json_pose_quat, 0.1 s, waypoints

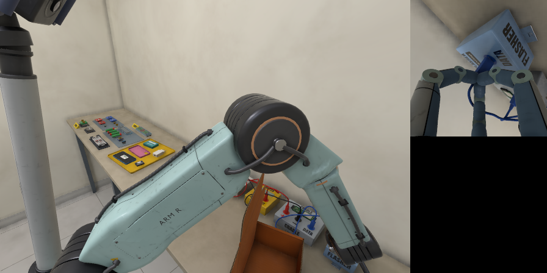R 579 -277 76, 74 5 -67, -26 94 -22, 0, tips 0 -9 134, 5 3 131, -7 6 134. Base. Camera -32 -291 629, 61 67 -43, 74 -67 1
{"arm": {"position": [0.579, -0.277, 0.076], "rotation": [0.402, -0.166, 0.899, -0.046], "gripper": 0.000, "thumb": [0.000, -0.009, 0.134], "index": [0.005, 0.003, 0.131], "middle": [-0.007, 0.006, 0.134]}, "base": [0.000, 0.000, 0.000]}

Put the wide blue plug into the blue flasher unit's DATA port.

{"arm": {"position": [0.579, -0.276, 0.075], "rotation": [0.401, -0.166, 0.900, -0.048], "thumb": [0.000, -0.008, 0.131], "index": [0.005, 0.004, 0.130], "middle": [-0.005, 0.003, 0.130]}}
